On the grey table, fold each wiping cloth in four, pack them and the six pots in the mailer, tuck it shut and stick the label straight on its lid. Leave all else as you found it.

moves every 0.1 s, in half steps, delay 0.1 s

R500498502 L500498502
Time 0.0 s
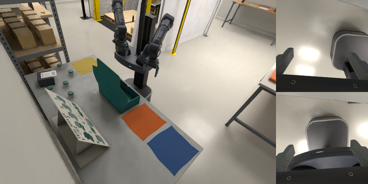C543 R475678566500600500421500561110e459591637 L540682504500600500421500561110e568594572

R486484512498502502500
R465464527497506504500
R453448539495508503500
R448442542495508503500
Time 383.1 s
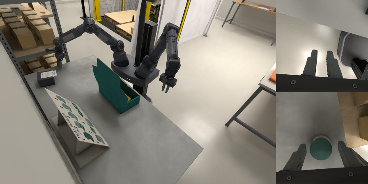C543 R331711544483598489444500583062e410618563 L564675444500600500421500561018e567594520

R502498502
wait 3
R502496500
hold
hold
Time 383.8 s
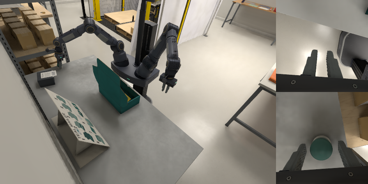C543 R331711544483598489444500583062e410617563 L564675444500600500421500561018e567594520

hold
R500500502500500500497
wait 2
R502498500
R502498500500500500497
R502498502500500500497
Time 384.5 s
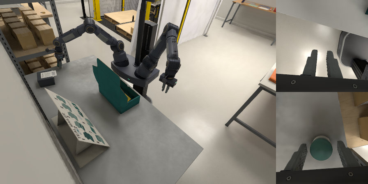C543 R331711544483598489444500583059e410618563 L564675444500600500421500561018e567594520

R502498502500500500497
R502498502498500500497
R500498500498500500497
R500500502500500500497
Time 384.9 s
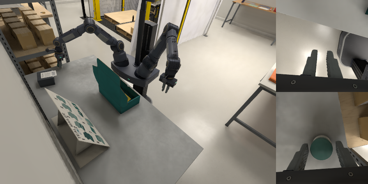C543 R331711544483598488444500583053e410617563 L564675444500600500421500561018e567594520

R502500500500500500497
R502498502500500500497
R500498500500500500497
R500498502500500500497
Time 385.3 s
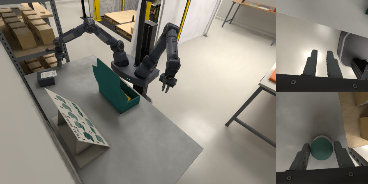C543 R331711544483598488444500583047e410617563 L564675444500600500421500561018e567594520

R502500502500500500497
R502498502500500500497
R502498500500500500497
R500498500500500500497
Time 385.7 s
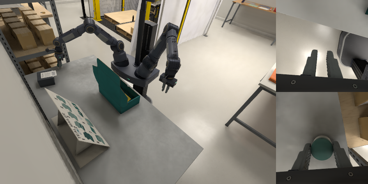C543 R331711544483598488444500583042e410617563 L564675444500600500421500561018e567594520

hold
R502498502500500500497
R502498502
R502498502500500502497
hold
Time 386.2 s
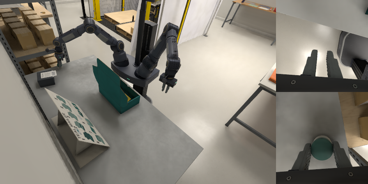C543 R331711544483598489444500583041e410618563 L564675444500600500421500561018e567594520

hold
hold
R502474502
R503450505
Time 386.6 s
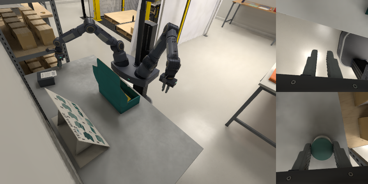C543 R331711544482598488444500583041e410617563 L564675444500600500421500561018e567594520

R509438508
R515444509500498500500
R536446502500496498500
R558448492500492498500
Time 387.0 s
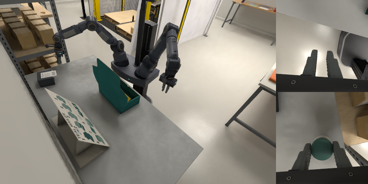C543 R333700545482598488444500583041e414612566 L564675444500600500421500561018e567594520

R578454483500492500500
R591460479500492500500e572450520
R595470478
R589480478500498500500
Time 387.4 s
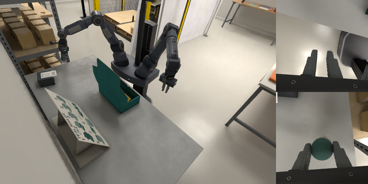C543 R348691542483598487439500579041e427602571 L564675444500600500421500561018e567594520

R588486480
R588486480
R590486481
R593488479
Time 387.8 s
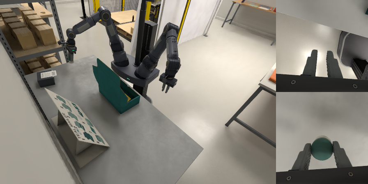C543 R367687538483598487439500579041e439595577 L564675444500600500421500561018e567594520

R593490479e552484527
R591492477e549488522
R589494475e545490520
R588496474e542492515
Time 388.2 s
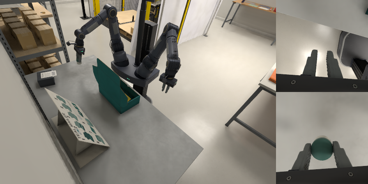C543 R386685533483598487439500579041e450591584 L564675444500600500421500561018e567594520

R586496472e543494507
R585498468e542498503
R587498466e543500499
R587498466e545500497
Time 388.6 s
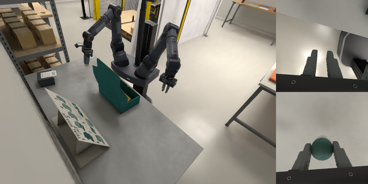C543 R404685527483598487439500579041e459590586 L564675444500600500421500561018e567594520

R587498468e546502494
R587500466e546504492
R586500462e547506488
R582498461e545508485
